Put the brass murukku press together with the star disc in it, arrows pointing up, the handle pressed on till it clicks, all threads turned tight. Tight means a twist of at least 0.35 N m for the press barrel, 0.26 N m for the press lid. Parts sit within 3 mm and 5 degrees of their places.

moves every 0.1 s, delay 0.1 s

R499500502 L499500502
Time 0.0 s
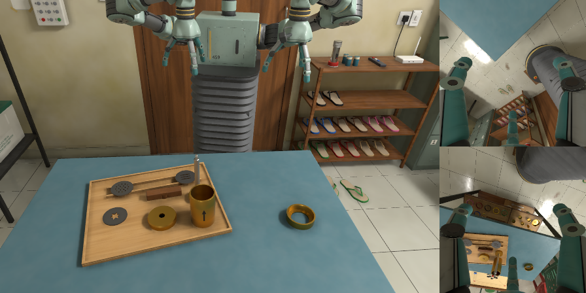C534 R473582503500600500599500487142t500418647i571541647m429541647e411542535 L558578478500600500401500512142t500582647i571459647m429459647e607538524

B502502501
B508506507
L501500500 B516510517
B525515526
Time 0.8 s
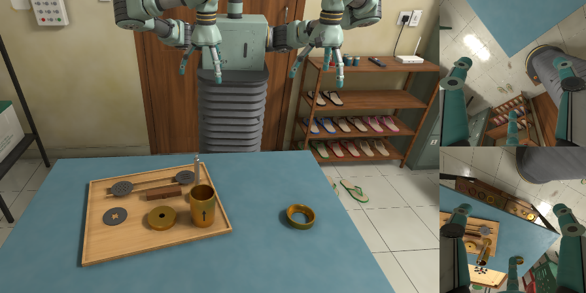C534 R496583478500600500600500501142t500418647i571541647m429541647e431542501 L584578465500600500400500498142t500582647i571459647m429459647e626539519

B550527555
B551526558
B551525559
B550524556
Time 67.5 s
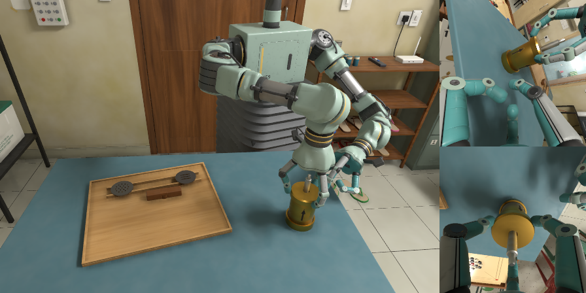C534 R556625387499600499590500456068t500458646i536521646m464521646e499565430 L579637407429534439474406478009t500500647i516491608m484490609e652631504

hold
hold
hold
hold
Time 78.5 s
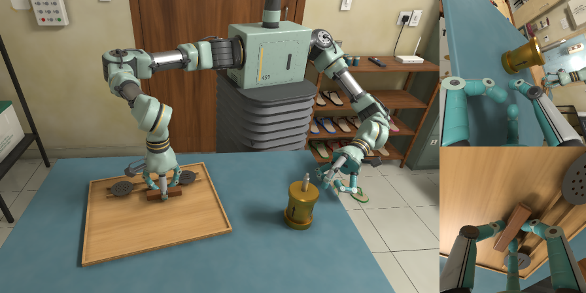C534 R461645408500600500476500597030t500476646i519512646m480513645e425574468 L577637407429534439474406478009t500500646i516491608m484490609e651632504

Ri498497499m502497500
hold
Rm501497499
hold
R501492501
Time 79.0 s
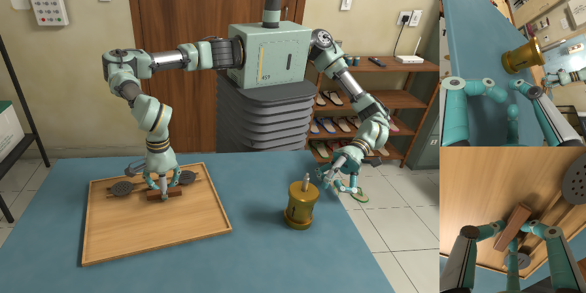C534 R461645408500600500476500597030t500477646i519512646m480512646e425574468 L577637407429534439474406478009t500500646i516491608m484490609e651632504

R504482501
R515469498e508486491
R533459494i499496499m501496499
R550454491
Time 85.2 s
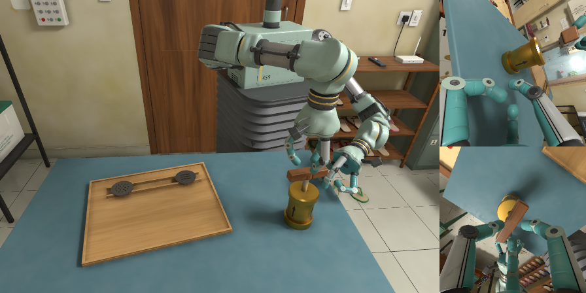C534 R554604389500600500475500597030t500477646i520512646m480512647e499548434 L577637407429534439474406478009t500500646i516491608m484490609e651632504

R500499498t500505500i496498500m504497500
R500499498t500505500i496498500m504497500
Ri496498500m504497500
R500500500t500505500i496498500m505497500
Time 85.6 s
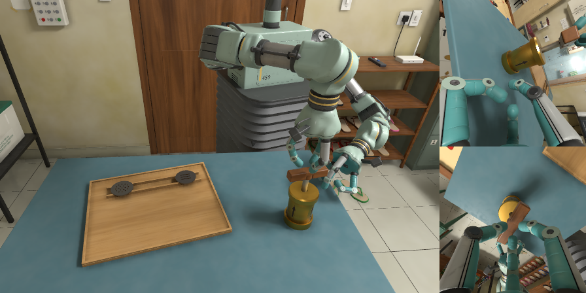C534 R554604388500600500475500597019t500483646i516509646m485508647e500549434 L577637407429534439474406478009t500500646i516491608m484490609e651632504

R500501501t500505500i496498500m505497500
Ri496497500m505497500
R500501501t500505500i496497500m505497500
Rt500505500i496497500m505497500
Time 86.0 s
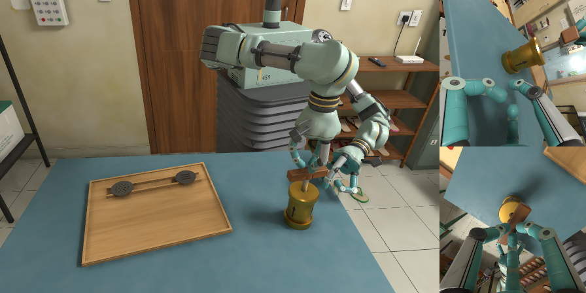C534 R554605387500600500475500597007t500489647i511506647m491505647e500549434 L577637407429534439474406478009t500500646i516491608m484490609e651632504

R500501502t500505500i496498500m505497500
Rt500505500i495498500m505497499
R499502502t500505500i495498500m504498499
R499503501i495497500
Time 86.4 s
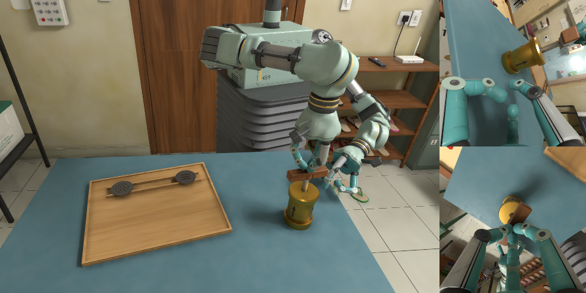C534 R554605388500600500476500597000t500493648i508505647m493504648e500549434 L577637407429534439474406478009t500500646i516491608m484490609e651632504

R499506501t500503498i497498498m505497498
R499508501t500510494i488493492m514492492
R500511501t500522486i475485480m527485479
R499513500t500531477i465480466m536479464
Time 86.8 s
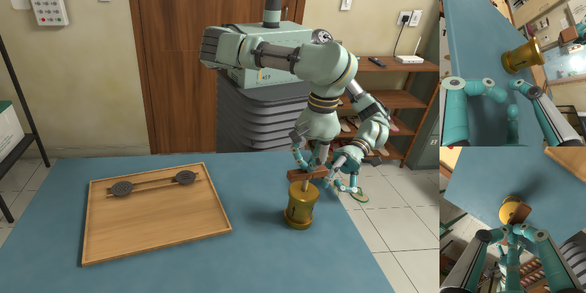C534 R555605388501600499476501597000t500494646i506503646m495503646e500550434 L577637407429534439474406478009t500500646i516491608m484490609e651632504

R498514500t500531477i465480465m536479463
R497516500
R497517500501500501500
hold
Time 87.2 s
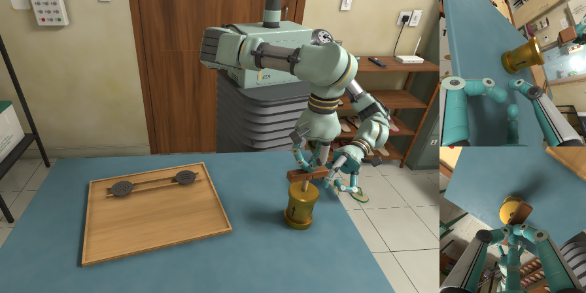C534 R555606388501600499475501597000t500495646i506503646m496503646e500550434 L577637407429534439474406478009t500500646i516491608m484490609e651632504

hold
R497505500 L502493502
R497493500t500529478i466480466m535479465 L506487505
R496481502t500518487i476487479m524485478 L509481507
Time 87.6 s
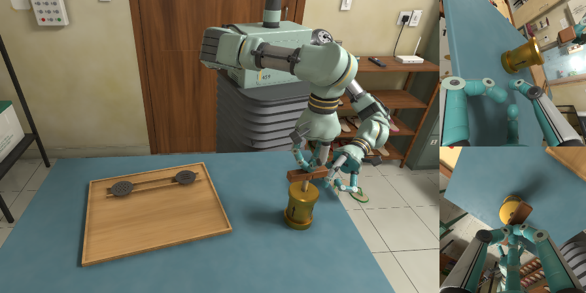C534 R554605387500600500475500597000t500495646i506503646m496503646e501550434 L579635408429534439474406478009t500500646i516491608m484490609e652631504

R496468506t500494497i500500495m499500495 L509478509
R492456519t500479500i519511500m480511500 L509477510
R488453531t500477501i521512501m479512501 L509477511
R483461542t500481502i518511503m481511503 L510478510
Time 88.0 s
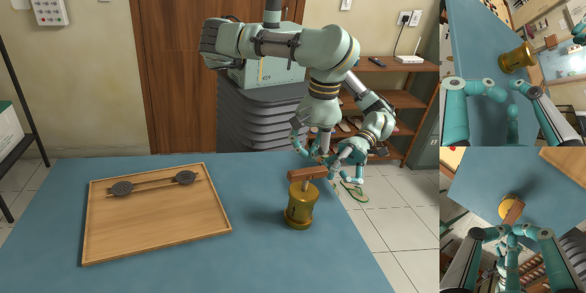C534 R552594392500600500475500597024t500478646i517510645m483510645e497542437 L581629410429534439474406478009t500500646i516491608m484490609e657628505

R480472549t500491501 L509480508
R478482552 L506486506
R479487551
R485491537
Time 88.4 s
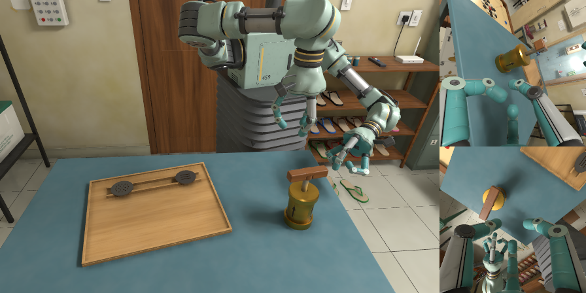C534 R545586410500600499475501597044t500469647i526515646m474515647e483536441 L584624412429534439474406478009t500500646i516491608m484490609e660626506

R492495521 L500498501
hold
hold
hold
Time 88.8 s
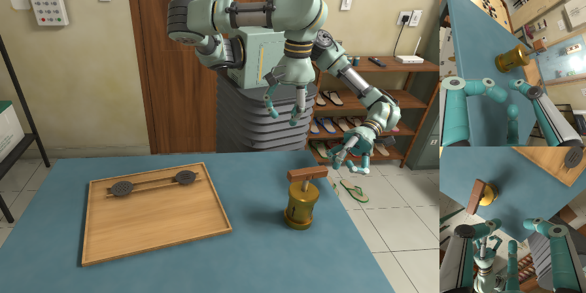C534 R544585413500600500476500597044t500469647i526515646m474515647e480536442 L584624412429534439474406478009t500500646i516491608m484490609e660625506

hold
hold
hold
L499498502
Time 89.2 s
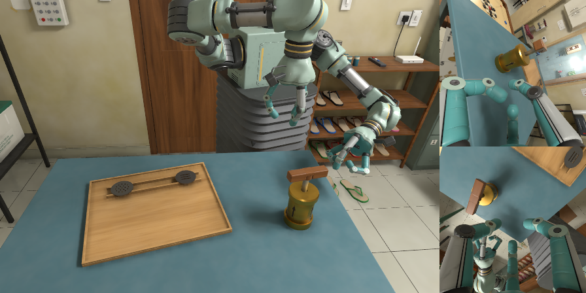C534 R544585413500600500475500597044t500469647i526515646m474515647e480536442 L584624412429534439474406478009t500500646i516491608m484490609e660625506

hold
hold
hold
hold
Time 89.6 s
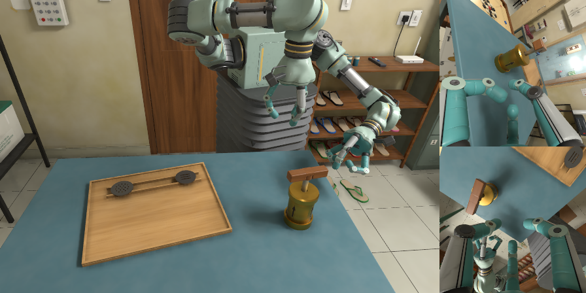C534 R544585413500600500475500597044t500469647i526515646m474515647e480536442 L584624412429534439474406478009t500500646i516491608m484490609e660625506

done
